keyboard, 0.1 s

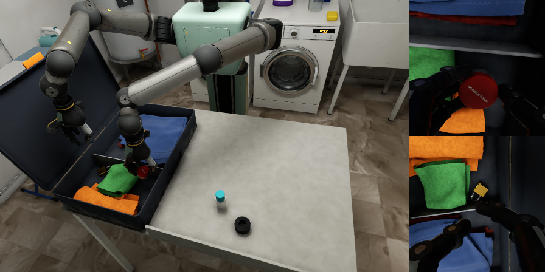R -512 617 661, -6 100 2, -93 -7 35, 52, tips 0 -16 145, 23 8 146, 0 54 146, -23 49 146. L -318 755 607, -9 100 -3, 94 8 -32, 45, tips 0 34 145, 23 -15 146, 0 -29 146, -23 -21 146. Base. Camera 853, -7 70 71, 99 10 0

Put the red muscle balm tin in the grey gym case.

L> x15
